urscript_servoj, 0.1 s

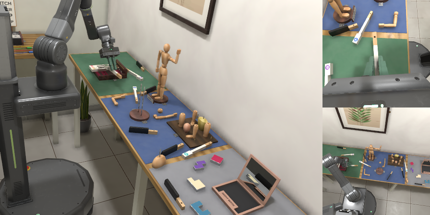R joints -42 47 106 -36 57 -27, 436 123 107, 7 -60 -80, -99 -13 0, 11. Torso joints 521. Base. Camera -211 -1418 799, 48 73 -48, 86 -49 13
servoj([-0.7375, 0.8135, 1.8416, -0.6265, 0.9918, -0.4767])
rq_move(230)
set_torso([0.521])
set_base([0.000, 0.000, 0.0000])

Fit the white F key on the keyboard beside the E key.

servoj([-0.7616, 0.7997, 1.9017, -0.7354, 0.9113, -0.5031])
rq_move(254)
